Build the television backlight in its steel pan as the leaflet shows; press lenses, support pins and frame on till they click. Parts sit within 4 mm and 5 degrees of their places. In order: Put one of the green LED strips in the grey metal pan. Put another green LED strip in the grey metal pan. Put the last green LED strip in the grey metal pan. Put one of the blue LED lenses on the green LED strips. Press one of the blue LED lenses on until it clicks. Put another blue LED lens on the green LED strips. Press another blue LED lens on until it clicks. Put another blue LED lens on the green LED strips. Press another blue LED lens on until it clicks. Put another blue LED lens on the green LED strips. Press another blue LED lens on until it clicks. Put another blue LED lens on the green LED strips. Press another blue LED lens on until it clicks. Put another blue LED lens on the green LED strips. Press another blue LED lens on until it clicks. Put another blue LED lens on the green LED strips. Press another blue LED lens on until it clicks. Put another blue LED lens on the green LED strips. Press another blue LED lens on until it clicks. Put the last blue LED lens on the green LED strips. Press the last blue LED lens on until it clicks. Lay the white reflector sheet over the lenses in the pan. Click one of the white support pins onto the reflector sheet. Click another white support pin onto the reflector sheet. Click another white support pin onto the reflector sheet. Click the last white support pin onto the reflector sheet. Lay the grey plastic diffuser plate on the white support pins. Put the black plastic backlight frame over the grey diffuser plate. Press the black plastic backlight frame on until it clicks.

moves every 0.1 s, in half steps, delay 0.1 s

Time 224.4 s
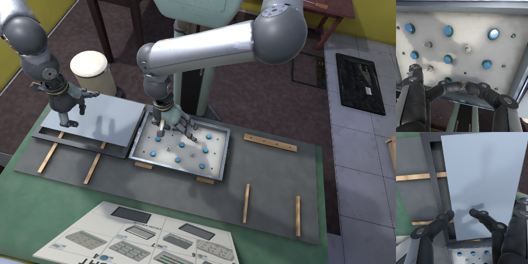C561 R419663348500600500521500598028t500476645i523601631m500522647r477601631e381559403 L496672348517598496404517520007t500516629i523416643m500490631r477422645e545563340

L510536502
L510538502
L505530502
L503524501
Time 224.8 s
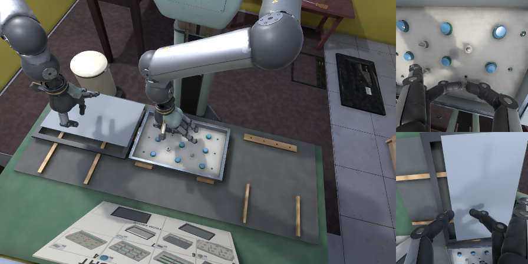C561 R419663348500600500521500598028t500476645i523601631m500522647r477601631e381559403 L497678348517598496404518520007t500516629i523416643m500490631r477422645e545566340

L503520501
L503518503
L503520503
L503524501
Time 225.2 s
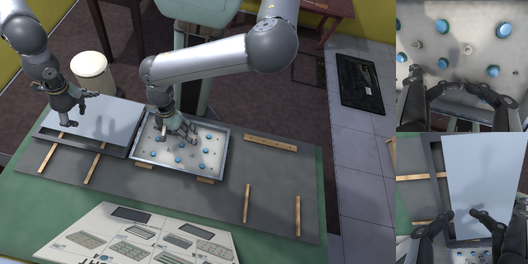C561 R419663349500600500521500598028t500476645i523601631m500522647r477601631e381559403 L497682348517598496404517520008t500515628i523416643m500489631r477422645e544569339

L503526501t500496500i500495497m500513493r500501500
Lt500498502i500494496m500510497r500498499
Lt500499503i500492495m500510498r500494497
Li500492495r500491495
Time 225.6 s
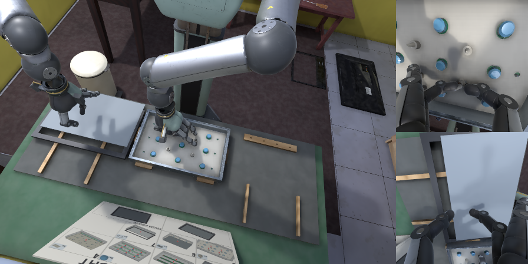C561 R419663349500600500521500598028t500476645i523601631m500522647r477601631e381559402 L497683348517598496404517520009t500513625i523414642m500486630r477422645e544570339

Li500492495r500491495
hold
L505516502
L505510502i500498498r500497498
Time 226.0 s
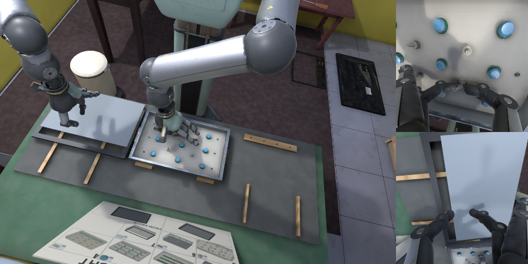C561 R419663349500600500521500598028t500476645i523601631m500522647r477601631e381559402 L497683348517598496404517520009t500513625i523406637m500486630r477412640e544570339

L503504503
L503500503
L503496501
L503490501t500496499i500497498m500510495r500502501
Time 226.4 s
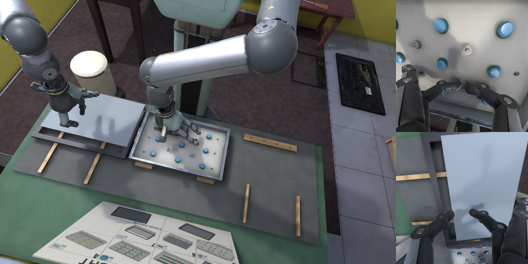C561 R419663348500600500521500598028t500476645i523601631m500522647r477601631e381559403 L497682348517599496404517520008t500514628i523409638m500488631r477410638e544569339

L503484501t500495497i500498498r500504503
L503480501t500493496i500499499m500509495r500505503
L503488503i500501500r500506503
Lt500492495i500506503m500510494r500506503
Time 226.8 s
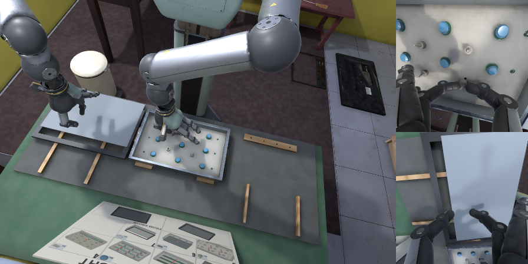C561 R419663348500600500521500598028t500476645i523601631m500522647r477601631e381559403 L497678348517598496404517520008t500515629i523408637m500490632r477414641e545567339

Li500507504m500511494r500505503
Li500507504r500504502
Li500507504r500504502
L501504502501500493500i500507504
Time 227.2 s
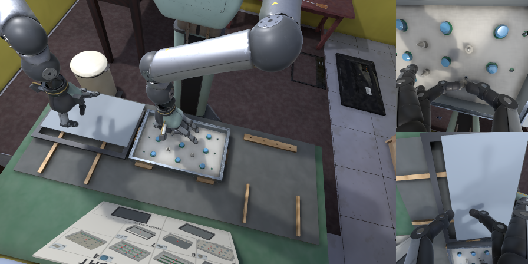C561 R419663348500600500521500598028t500476645i523601631m500522647r477601631e381559403 L497678348517598496404517520008t500515629i523414641m500489632r477419644e545567339

L498508501503500483500
L496510502504502480500
L498510501504502485500
L501510502500500491500
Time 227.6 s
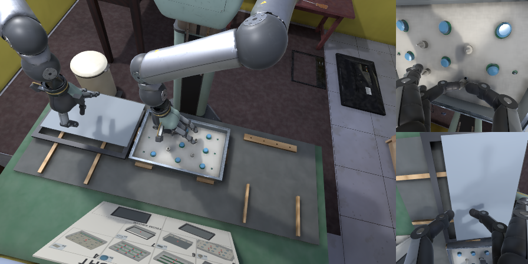C561 R419663348500600500521500598028t500476645i523601631m500522647r477601631e381559403 L497679348527596498406526521008t500515629i523421645m500489632r477421645e537568342

L503512501
L503512501i500501500m500510495
L503512501
hold
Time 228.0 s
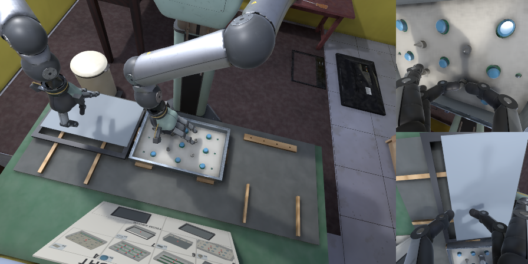C561 R419663349500600500521500598028t500476645i523601631m500522647r477601631e381559403 L497681348531595499407530521007t500514628i523421645m500489632r477421645e534570343

hold
hold
L501506502
L498506501
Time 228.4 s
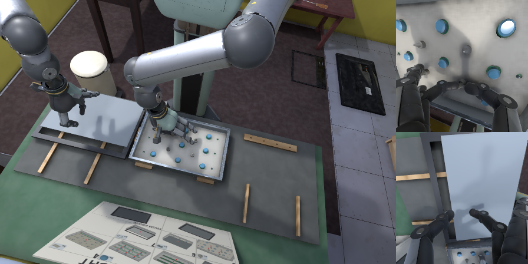C561 R419663349500600500521500598028t500476645i523601631m500522647r477601631e381559403 L497681348531595498407530521007t500513627i523422645m500488632r477421645e534570343

hold
hold
L501506502501500502500
L501504502
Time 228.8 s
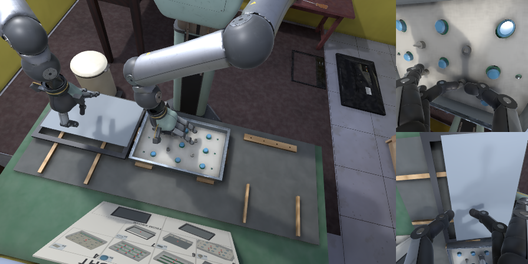C561 R419663349500600500521500598028t500476645i523601631m500522647r477601631e381559403 L497681348531595498407530521007t500513627i523422645m500488632r477421645e533570343

hold
L501502502
hold
hold
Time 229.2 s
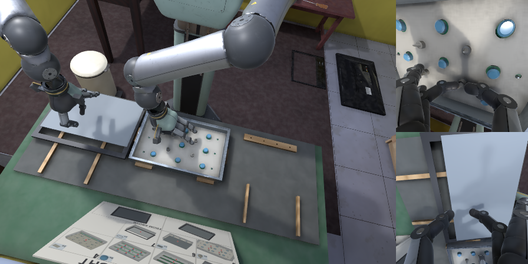C561 R419663348500600500521500598028t500476645i523601631m500522647r477601631e381559403 L497681348530595499407530521007t500513627i523422645m500488632r477421645e534570343

hold
L501484502e499480503
L503462501e501452506
L513440501e511434506
